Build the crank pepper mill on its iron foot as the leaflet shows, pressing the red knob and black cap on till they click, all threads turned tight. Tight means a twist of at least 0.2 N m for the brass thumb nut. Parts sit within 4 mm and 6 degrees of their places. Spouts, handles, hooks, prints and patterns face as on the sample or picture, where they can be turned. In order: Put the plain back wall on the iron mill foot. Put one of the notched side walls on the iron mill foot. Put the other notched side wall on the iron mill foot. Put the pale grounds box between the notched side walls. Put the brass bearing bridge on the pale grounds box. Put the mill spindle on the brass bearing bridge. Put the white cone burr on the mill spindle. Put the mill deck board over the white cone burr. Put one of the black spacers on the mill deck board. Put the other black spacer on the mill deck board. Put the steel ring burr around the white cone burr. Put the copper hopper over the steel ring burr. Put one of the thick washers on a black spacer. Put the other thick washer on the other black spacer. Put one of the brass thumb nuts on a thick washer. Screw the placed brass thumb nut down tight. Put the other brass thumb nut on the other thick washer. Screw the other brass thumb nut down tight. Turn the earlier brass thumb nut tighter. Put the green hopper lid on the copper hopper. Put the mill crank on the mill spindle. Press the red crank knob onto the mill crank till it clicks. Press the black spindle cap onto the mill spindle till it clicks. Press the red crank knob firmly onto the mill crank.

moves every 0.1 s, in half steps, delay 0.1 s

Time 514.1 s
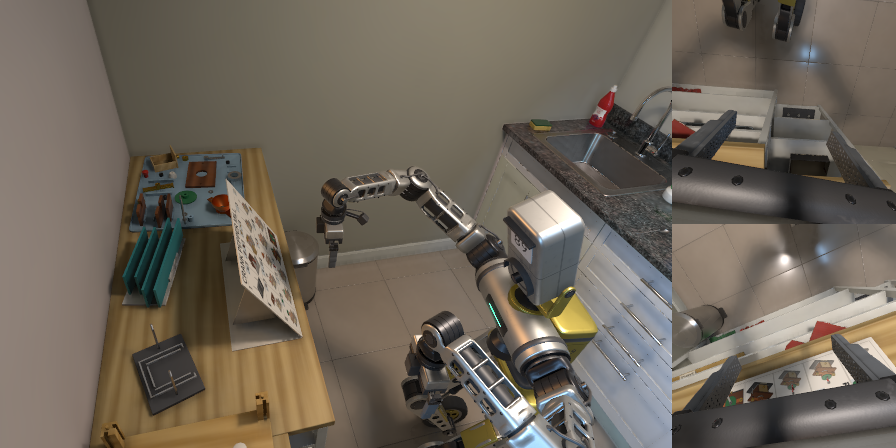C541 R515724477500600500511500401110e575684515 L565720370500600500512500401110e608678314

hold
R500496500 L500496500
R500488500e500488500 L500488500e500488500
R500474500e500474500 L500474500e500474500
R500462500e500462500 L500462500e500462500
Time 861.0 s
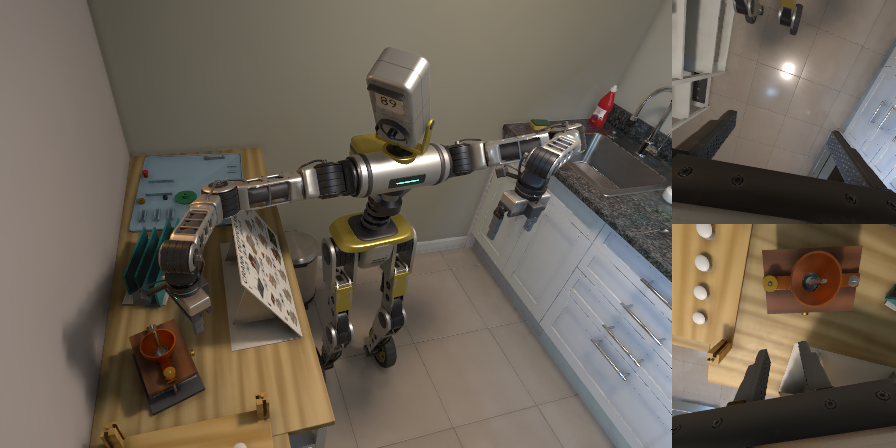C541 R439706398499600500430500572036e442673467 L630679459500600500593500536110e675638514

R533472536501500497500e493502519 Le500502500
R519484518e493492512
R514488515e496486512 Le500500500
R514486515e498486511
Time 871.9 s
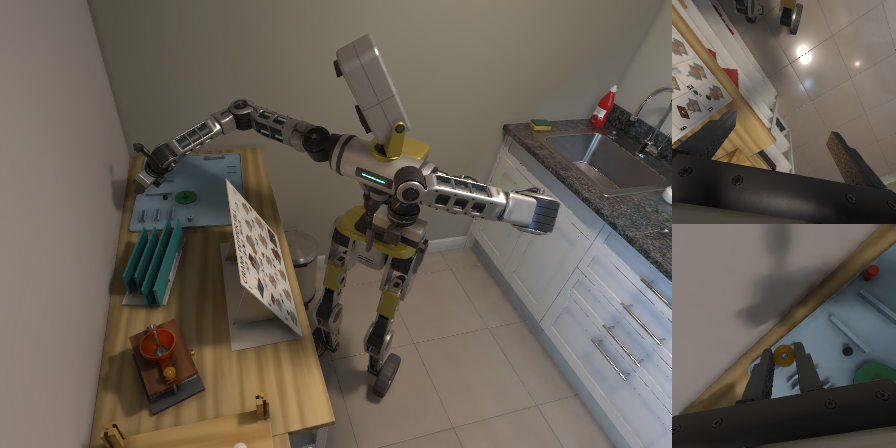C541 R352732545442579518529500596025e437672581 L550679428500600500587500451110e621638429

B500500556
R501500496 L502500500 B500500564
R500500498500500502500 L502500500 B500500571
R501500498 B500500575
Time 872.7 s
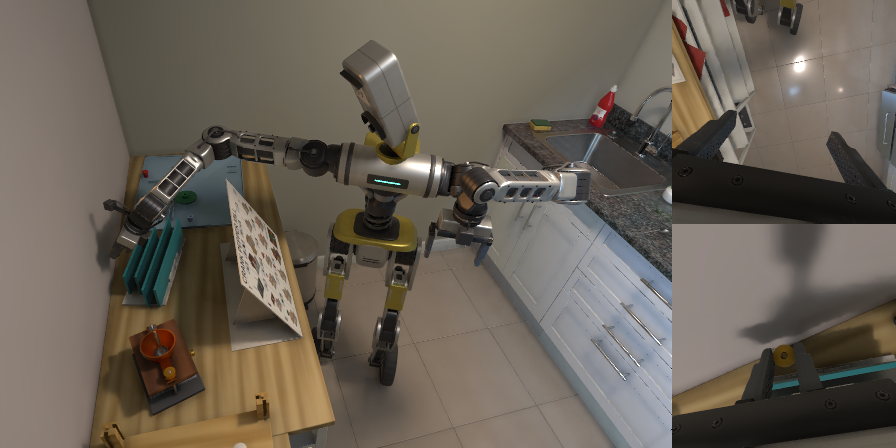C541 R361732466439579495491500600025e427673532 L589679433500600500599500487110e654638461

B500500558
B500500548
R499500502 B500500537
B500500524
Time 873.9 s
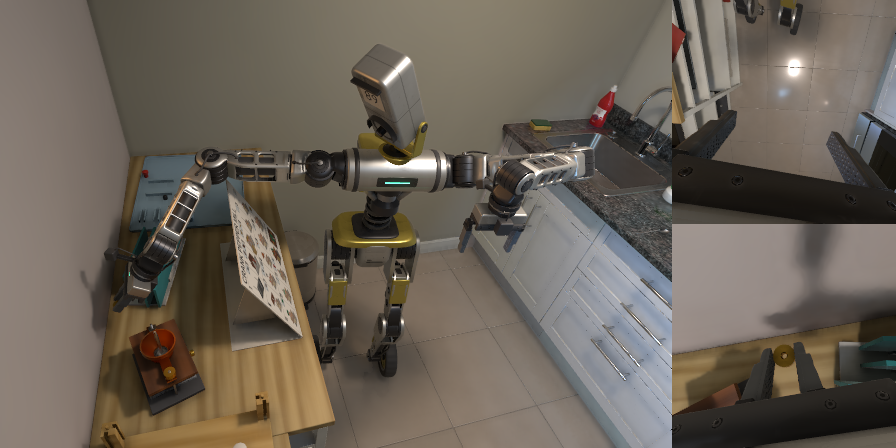C541 R379732425441579481470500595025e429672504 L609679442500600500600500509110e666638483

R512492492500474500500
R515490492500466500500
R518492492500464500500
R518490492500464500500
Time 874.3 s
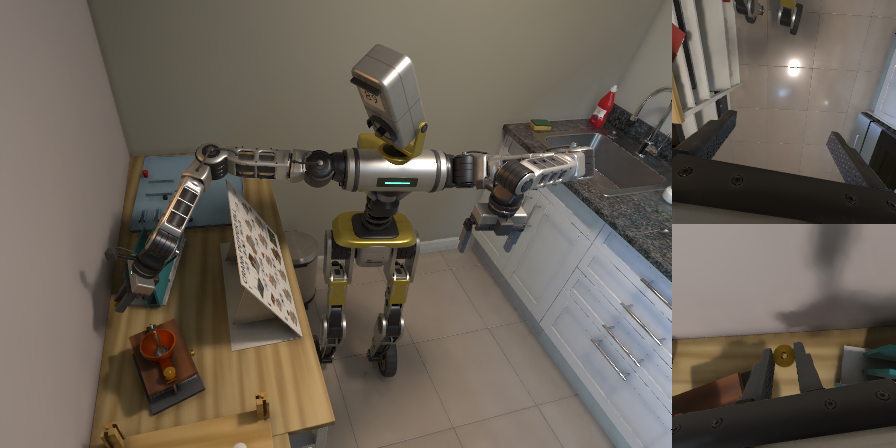C541 R381731424445579472455500589025e429670507 L609679442500600500600500509110e666638483

R519490490500464500500
R519490490500464500500
R519490490500464500500
R518490492500464500500
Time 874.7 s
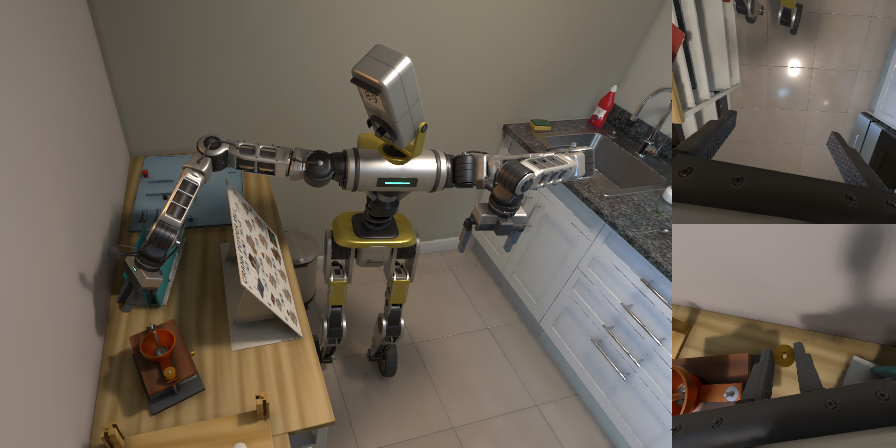C541 R385729422454579459433500574025e429666512 L609679442500600500600500509110e666638483

R519490490500462500500
R521490491500462500500
R521490491498464499500
R519490493498464499500
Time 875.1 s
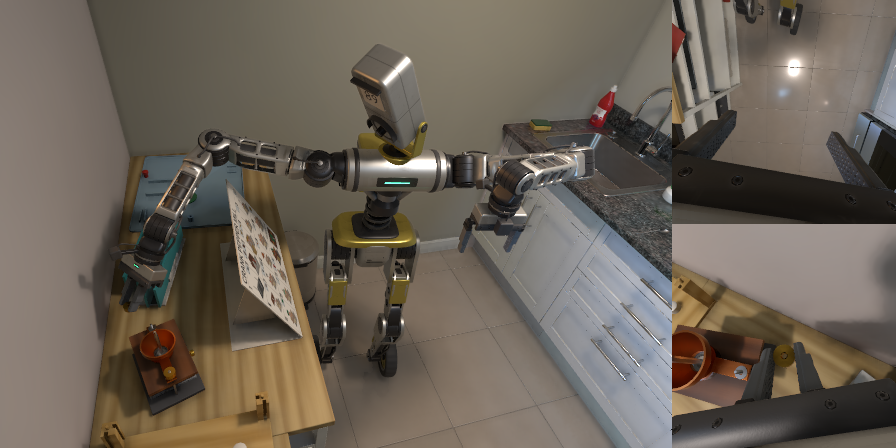C541 R389727420467579448416500554025e429664515 L609679442500600500600500509110e666638483

R519490493500462500500
R519490493502462501500
R521492494502462501500
R521492494500464500500
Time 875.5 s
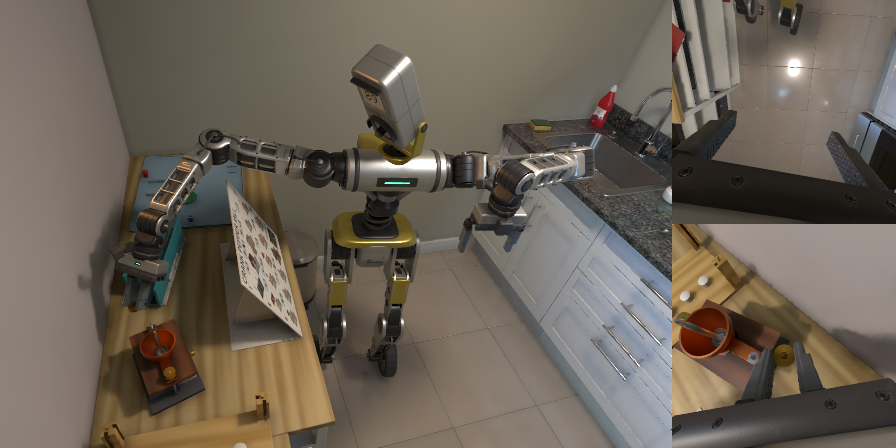C541 R393725419482579441404500529025e429665516 L609679442500600500600500509110e666638483

R521490494500464500500
R521490494500462500500
R522492496500462500500
R522490496500462500500
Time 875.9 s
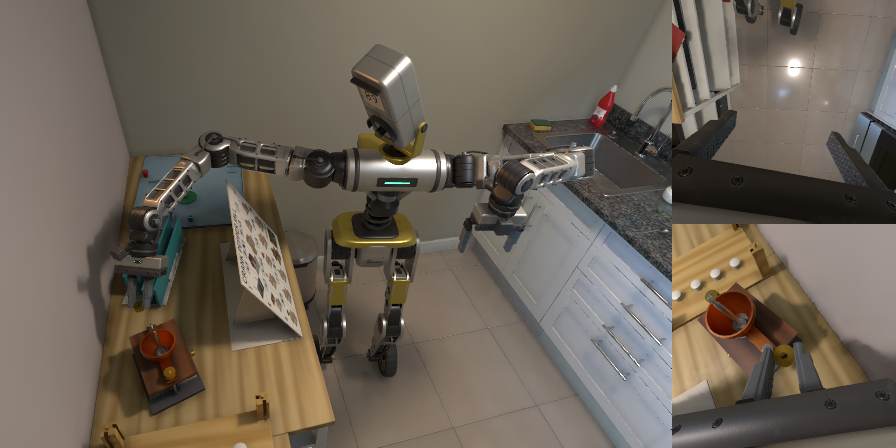C541 R397723418499579438400500503025e429667515 L609679442500600500600500509110e666638483

R520490496500464500500
R520500496500466500500
R517510496500472500500
R510514498500484500500
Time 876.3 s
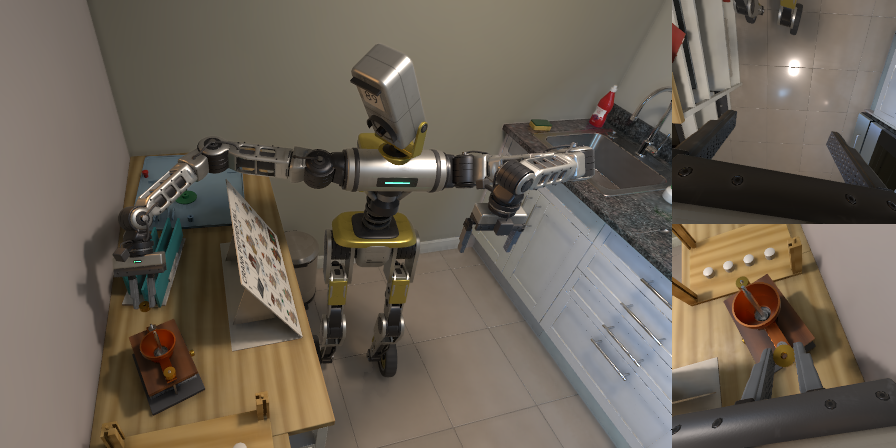C541 R402722417515579440403501476025e429669512 L609679442500600500600500509110e666638483

R502512501
R499508502
R500504500
hold
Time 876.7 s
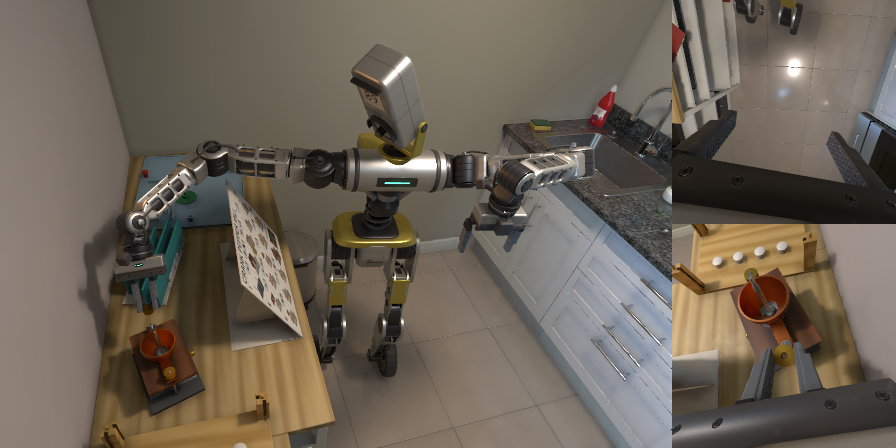C541 R403724416519579441405501469025e429670510 L609679442500600500600500509110e666638483

hold
R501504496502500501500
R504510490
R505516485502500501500
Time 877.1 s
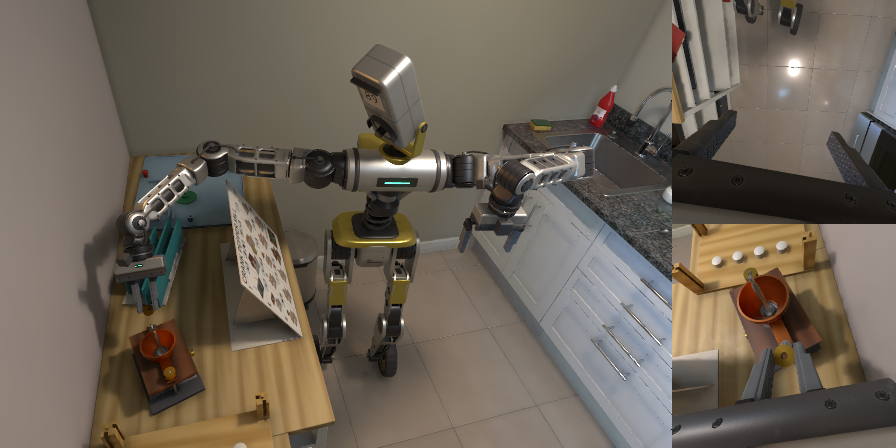C541 R403724416519579442405500469025e429671510 L609679442500600500600500509110e666638483

R505518485503500503500
R506516484
R506514484503500500500
R502514489
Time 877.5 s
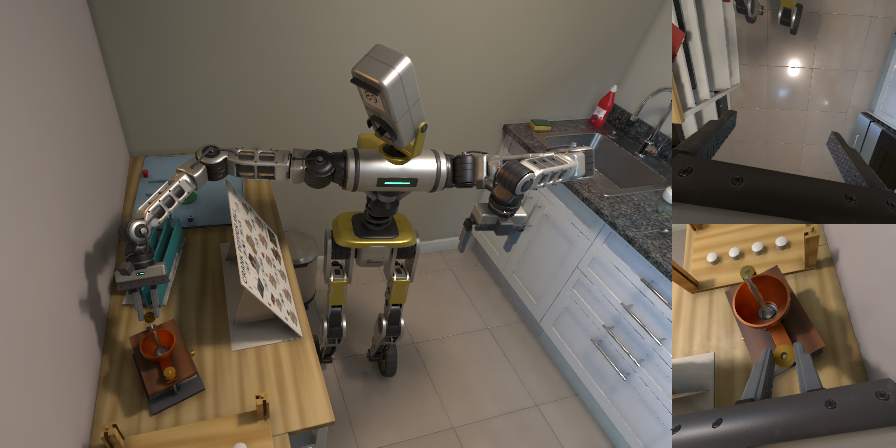C541 R404728413518580443405500469025e429672506 L609679442500600500600500509110e666638483

R501512493502500501500
R501512498
R500510500
R500510500
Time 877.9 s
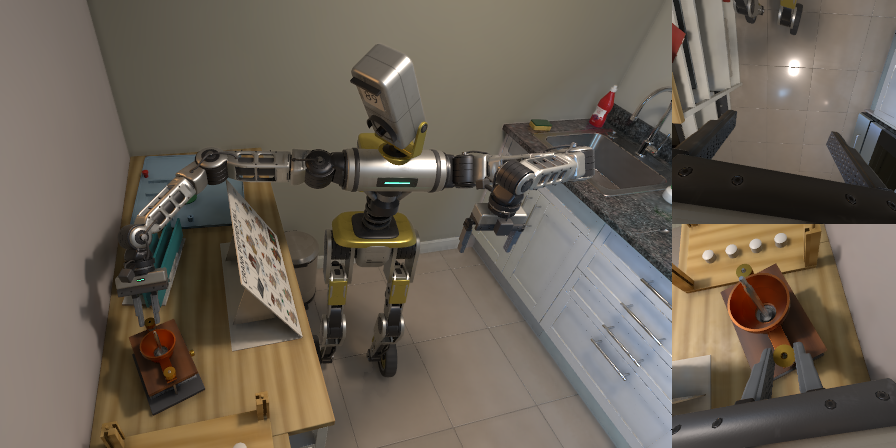C541 R405731411518581444405500469025e429673504 L609679442500600500600500509110e666638483

R500510500
R500510500
R500508500
hold
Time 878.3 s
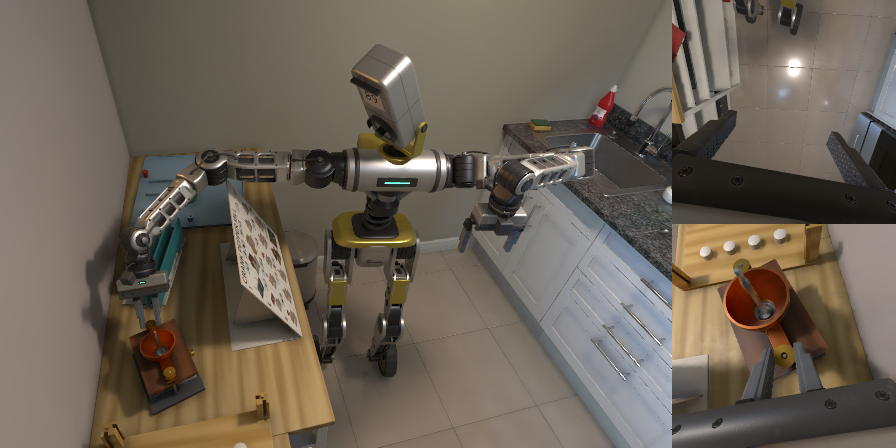C541 R405733411518581444405500469025e429673504 L609679442500600500600500509110e666638483

R500504500
hold
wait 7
Re500508500 Le502500501
hold
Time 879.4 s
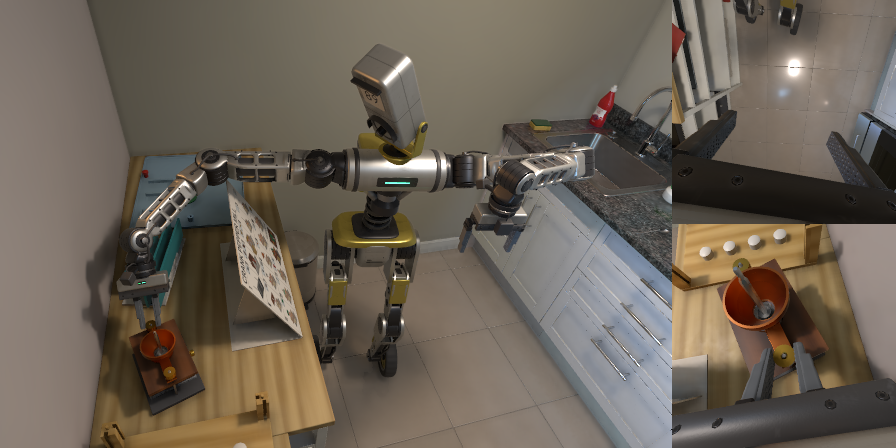C541 R405733411518581444405500469025e429674504 L609679442500600500600500509110e666638483

hold
hold
R500504500500498500511
hold
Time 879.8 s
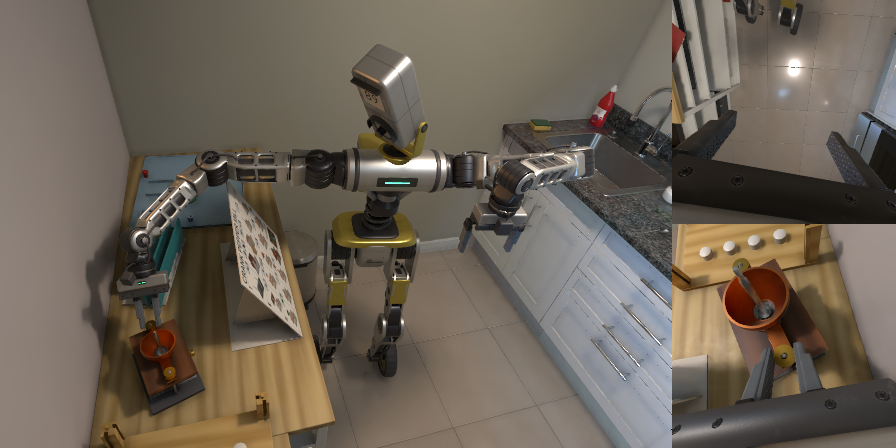C541 R405733411518581444405500469025e429674504 L609679442500600500600500509110e666638483

R500500500
R502482501
R500460500
R500452500504494501500
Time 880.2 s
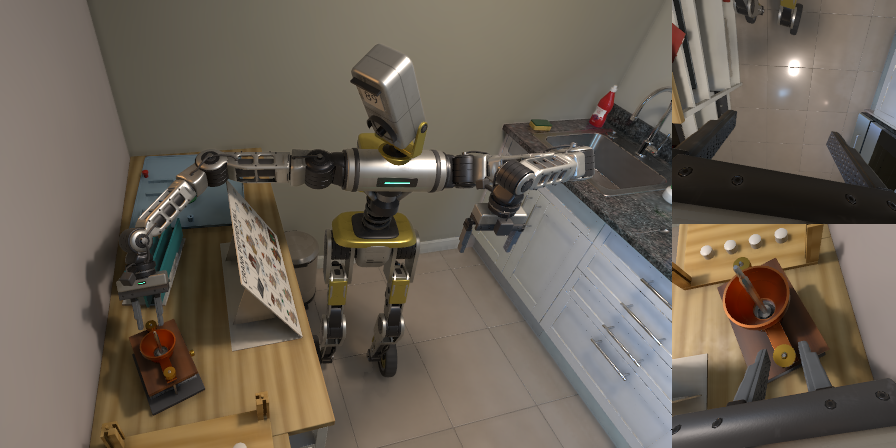C541 R405732411519581444405500469036e429674504 L609679442500600500600500509110e666638483

R502454501509486505500
R503470500513478506500
R504488501515472507500
R503498503516468509500
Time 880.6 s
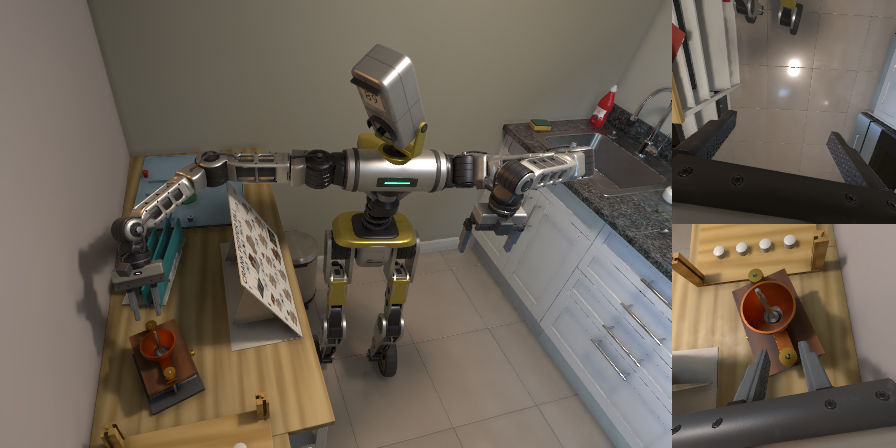C541 R405723411521584450408499460036e429674501 L609679442500600500600500509110e666638483

R503500503518468510500
R502498501516468512500
R502498501516468512500
R500496503515468513500
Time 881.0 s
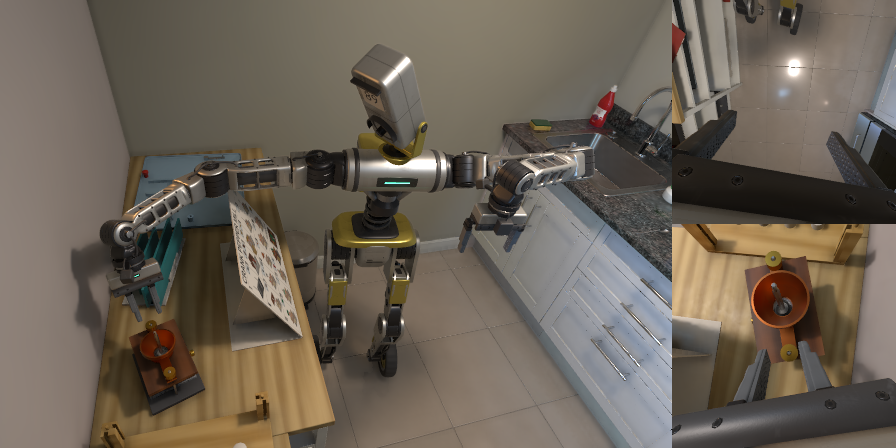C541 R406723412525591467420499440036e431676491 L609679442500600500600500509110e666638483

R499498502514468515500
R499498502512468513500
R499498502511468515500
R499496502511470518500
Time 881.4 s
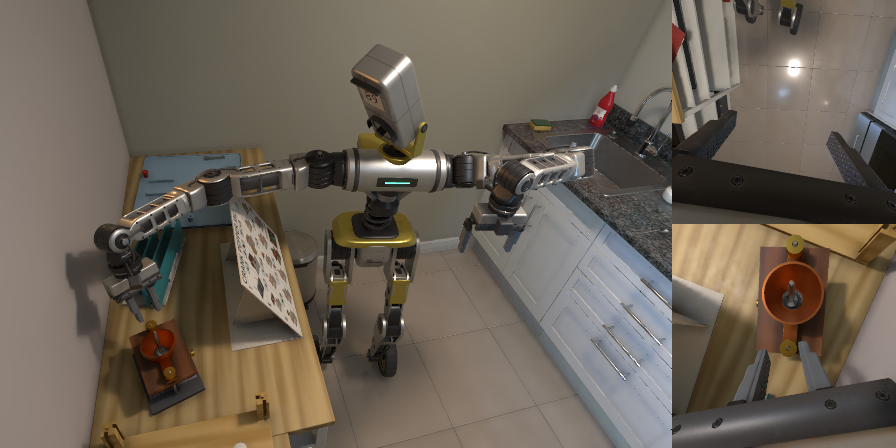C541 R405722412522596482437500422036e435675481 L609679442500600500600500509110e666638483

R497496500511470518500
R498496499510468516500e509486481 Le502500501
R497498500510468516500
R496496499507468517500
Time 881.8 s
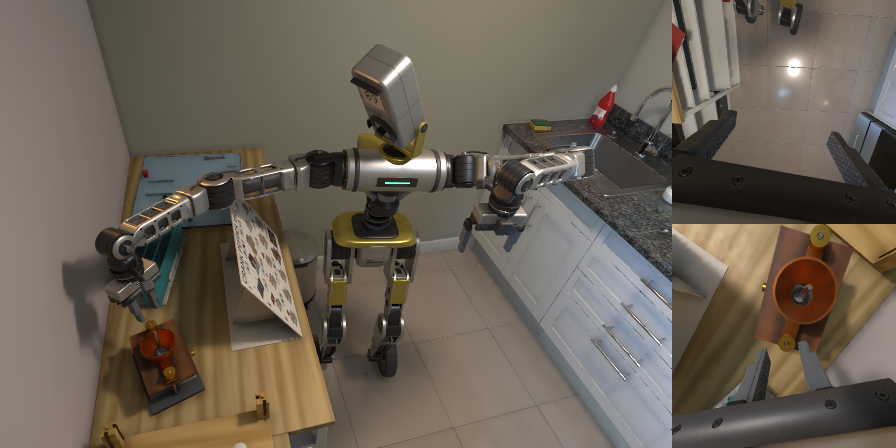C541 R405722412513599493457499410036e437673476 L609679442500600500600500509110e666638483

R496500499506470518500
R498522499504478514500
R499546502503486508500
R499546502
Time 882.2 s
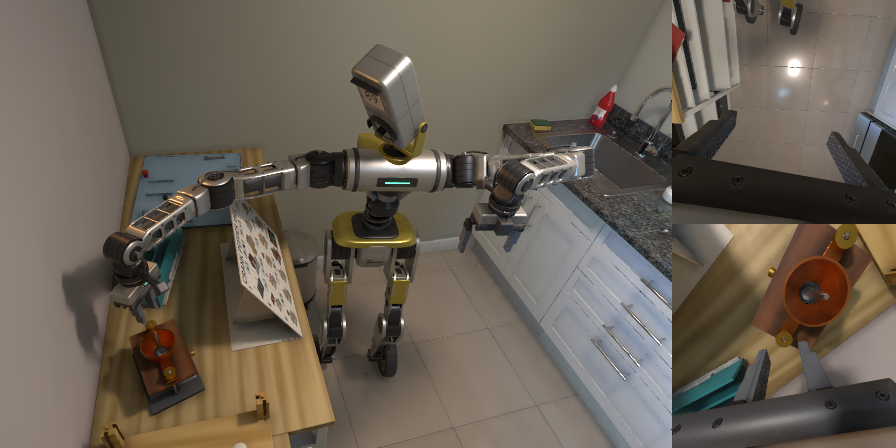C541 R405723412501600499477500403036e437673476 L609679442500600500600500509110e666638483

R498530499
R500514500
hold
hold
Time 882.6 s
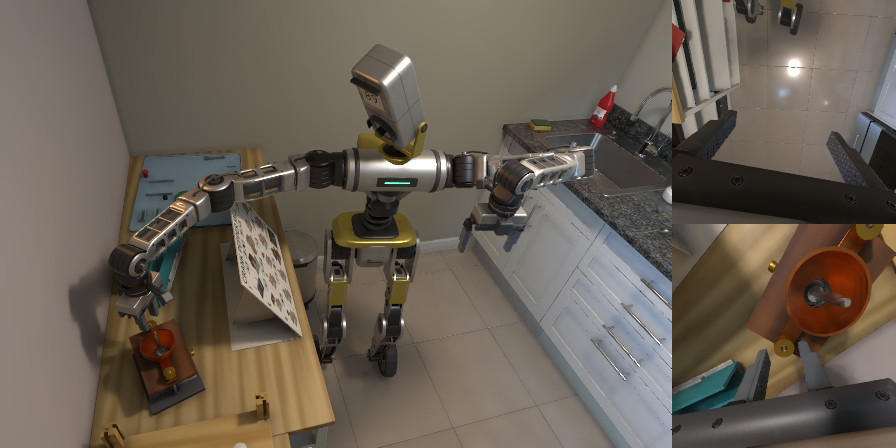C541 R404730412500600500479500402036e437675476 L609679442500600500600500509110e666638483

hold
hold
R498508499
R498518499
R501520498
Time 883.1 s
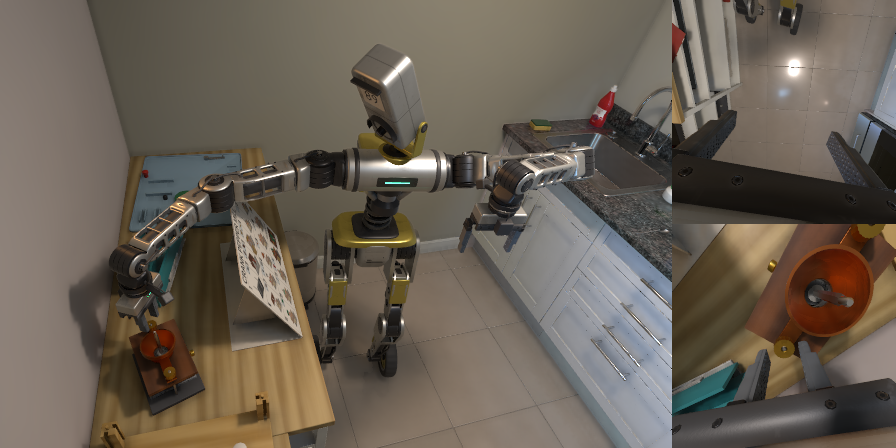C541 R404731412500600500479500402036e437675476 L609679442500600500600500509110e666638483

R500514500500492500500
R500508500500458500500
R500502500500420500500
R501500498500400500500
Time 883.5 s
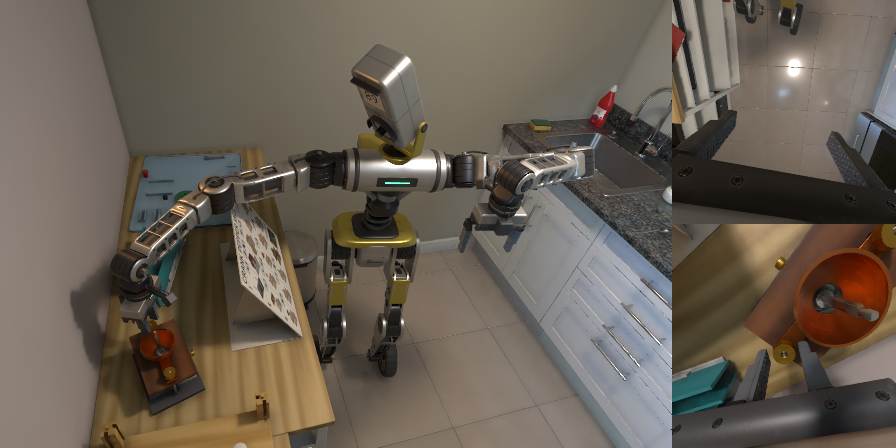C541 R404734412500600500500500400036e437676476 L609679442500600500600500509110e666638483

R500500500500396500500
R500500500500396500500
R500500500500404500500
R500500500500440500500
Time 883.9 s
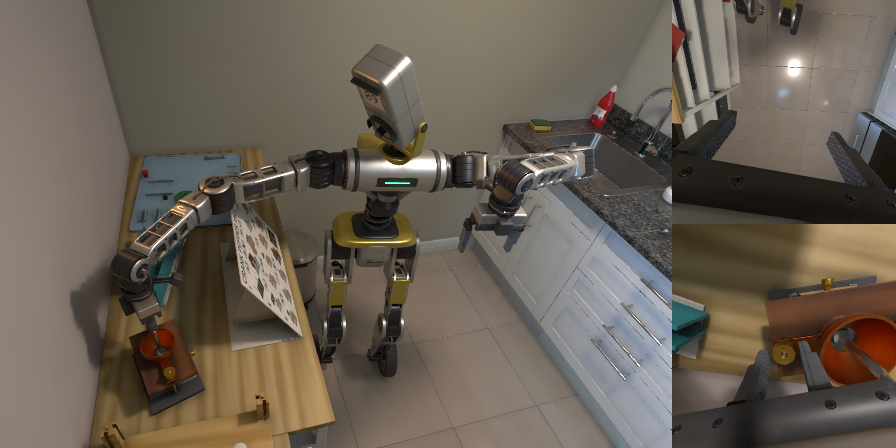C541 R404734412500600500568500427036e437677476 L609679442500600500600500509110e666638483

R499500502500478500500
hold
R500500500500500500500
R500500500500500500486
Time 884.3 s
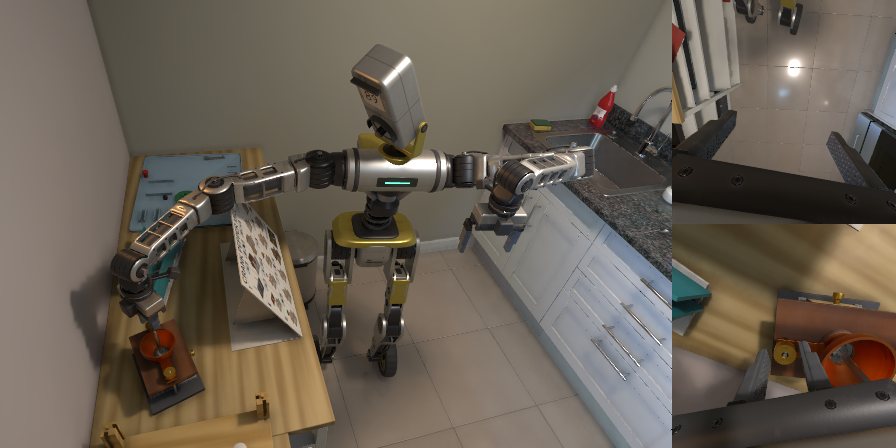C541 R404734412500600500580500440036e437677476 L609679442500600500600500509110e666638483

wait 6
R499502502
R499504502
hold
hold
R499504502500546500500
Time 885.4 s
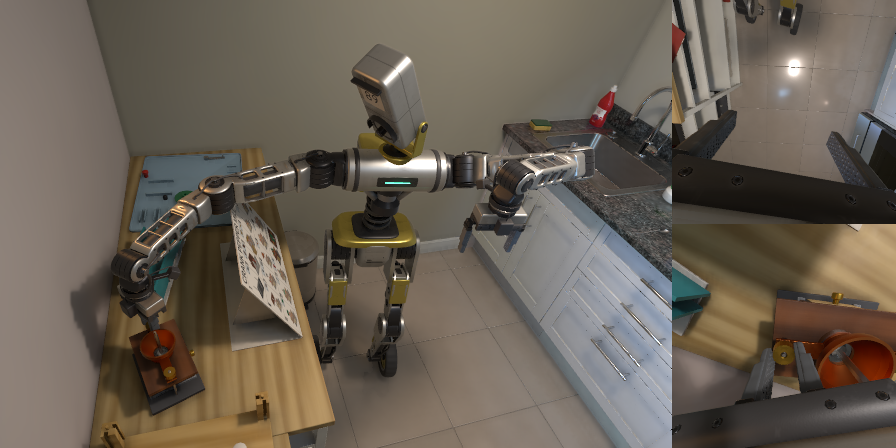C541 R404734412500600500580500440025e437677476 L609679442500600500600500509110e666638483

R499504502500592500500
R499504502502612501500
R499504502503614500500
R500504500500616500500
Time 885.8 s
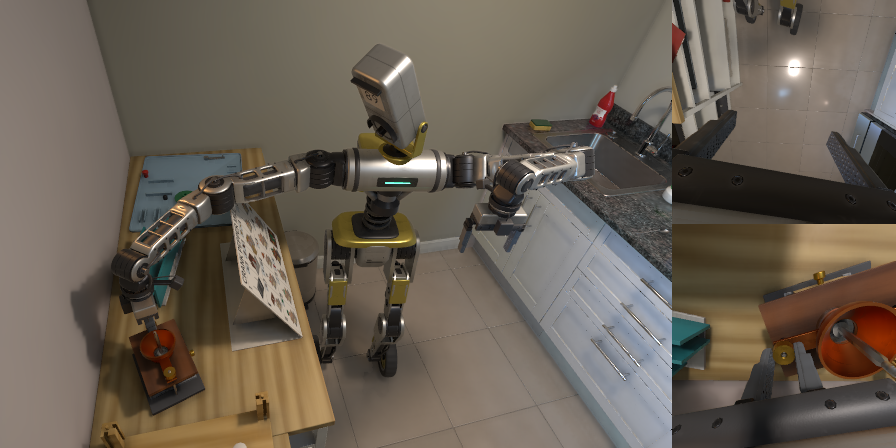C541 R404734412500600500540500408025e437677477 L609679442500600500600500509110e666638483

R500504500500616500500
R500502500500614500500
R500502500500614500500
R500502500500614500500e498492499
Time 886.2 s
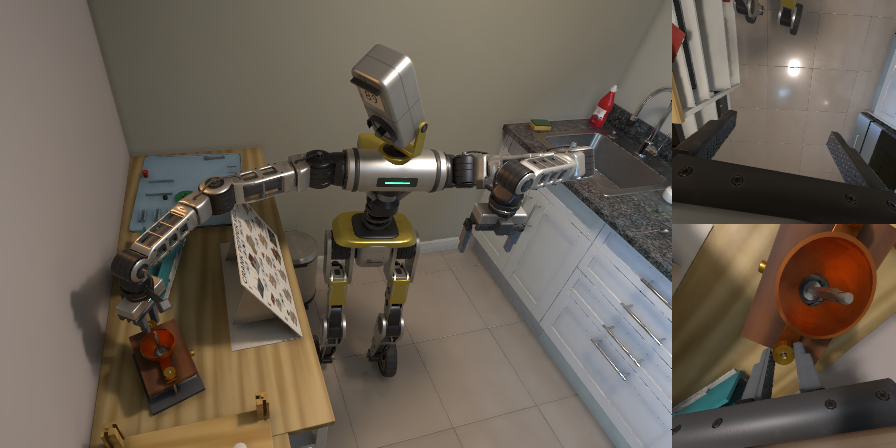C541 R404734412500600500458500409025e437677476 L609679442500600500600500509110e666638483

R498502499500614500500
R498502499500614500500
R498502499500612500500
R498502499499612502500
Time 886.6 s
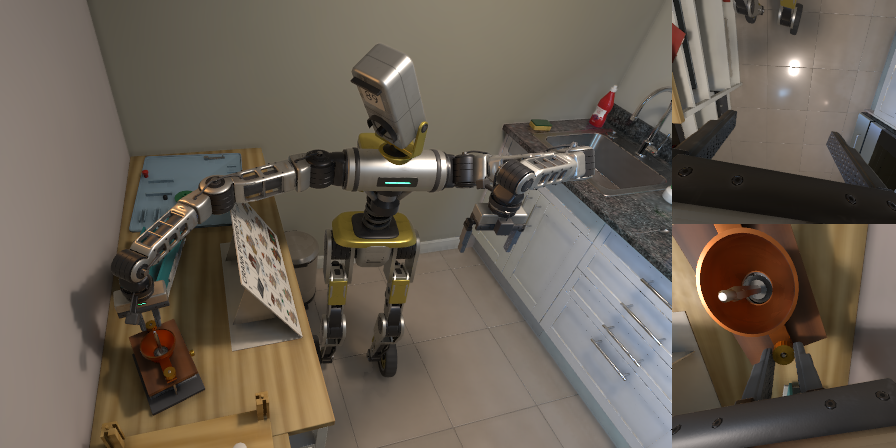C541 R404734412500600500405500470025e438676476 L609679442500600500600500509110e666638483

R498502499499614502500
R498502499500614500500
R498502499500614500500
R498500499500614500500
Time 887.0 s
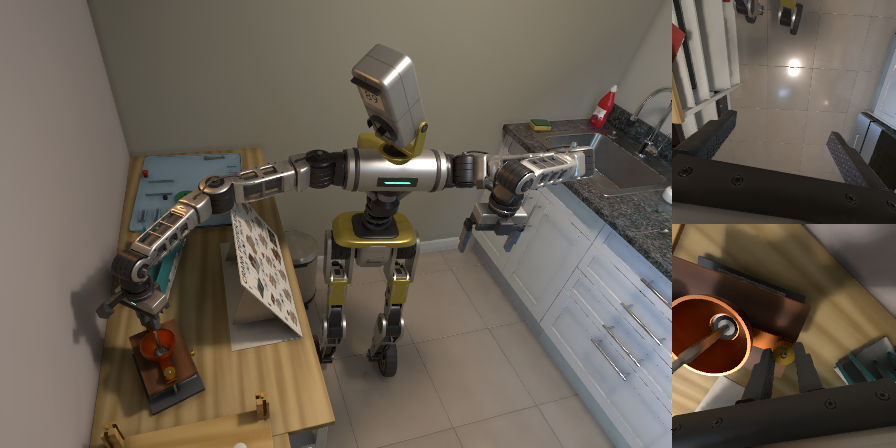C541 R404734412500600500413500550025e437677476 L609679442500600500600500509110e666638483

R498500499499614502500
R497500500499614502500
R497500500500614500500
R497500500500614500500
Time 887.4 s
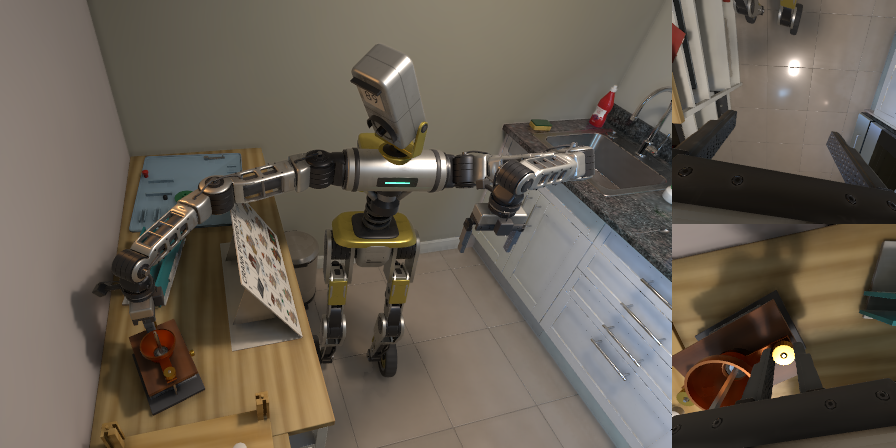C541 R405734412500600500478500598025e437677477 L609679442500600500600500509110e666638483

R497500500500612500500
R497500500500612500500
R497500500500614500500
R497500500502614501500
